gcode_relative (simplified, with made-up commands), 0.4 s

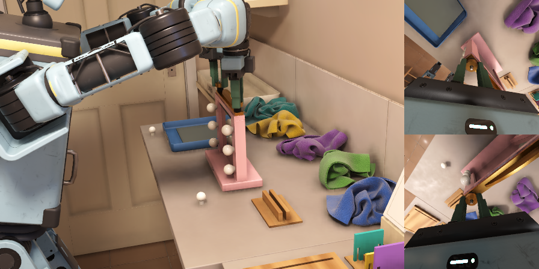R 512 -123 237, 0 0 -100, 48 88 0, 24. L 522 93 236, 0 0 -100, 59 -81 0, 25. Base. Camera 186 -1296 586, 18 92 -33, 97 -21 -6

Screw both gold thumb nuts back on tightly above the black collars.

T1 G91 G1 X-0.3 Y-0.7 Z-0.2 A0.2 B-0.3 C-50.6 S0.0
T2 G91 G1 X-0.3 Y0.3 Z0.0 A0.2 B0.0 C-50.5 S0.0
